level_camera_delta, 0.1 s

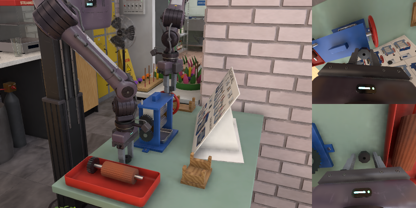R -108 536 880, 0 100 0, -38 0 -93, 53. L 59 344 1117, 0 100 0, 71 0 71, 32. Base. Camera 552, 0 35 94, 100 0 0

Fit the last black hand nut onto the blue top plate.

R500500500500500500460 L500500500500500500468 B500500500
